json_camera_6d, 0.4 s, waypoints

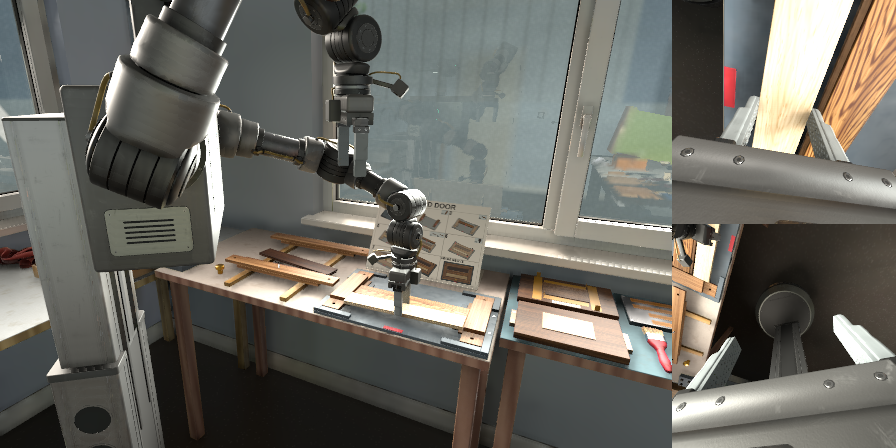R 28 -110 736, -1 95 30, 22 30 -93, 110. L 182 226 1104, 1 96 29, 45 -26 85, 57. Base. Camera 593, 0 -95 -30
{"right": {"position": [0.028, -0.110, 0.736], "rotation": [0.976, -0.060, 0.208, 0.217, 0.295, -0.931], "gripper": 0.110}, "left": {"position": [0.182, 0.226, 1.104], "rotation": [-0.891, -0.118, 0.438, 0.454, -0.263, 0.851], "gripper": 0.057}, "base": [0.000, 0.000, 0.000]}

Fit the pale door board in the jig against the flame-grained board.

{"right": {"position": [0.027, -0.110, 0.736], "rotation": [0.976, -0.061, 0.208, 0.217, 0.295, -0.931], "gripper": 0.110}, "left": {"position": [0.181, 0.236, 1.108], "rotation": [-0.891, -0.134, 0.434, 0.454, -0.265, 0.851], "gripper": 0.047}, "base": [0.000, 0.000, 0.000]}
